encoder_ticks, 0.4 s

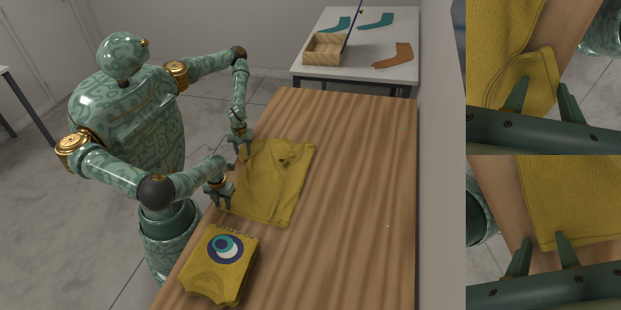R joints 96 6 -119 103 -121 74 -17, 374 2 14, 2 0 -100, 99 12 1, 37. L joints 86 73 -117 135 -144 79 154, 299 300 14, 1 0 -100, -96 -29 -1, 44. Torso joints 309. Base. Camera 892 -578 947, -45 60 -66, 86 50 -13
3139,2121,694,3217,671,2885,1851,37,3029,2876,718,3580,405,2943,3802,44,309,0,0,2048

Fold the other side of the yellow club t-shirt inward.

3136,2120,695,3200,683,2883,1832,22,3031,2874,722,3567,417,2938,3791,29,308,0,0,2048
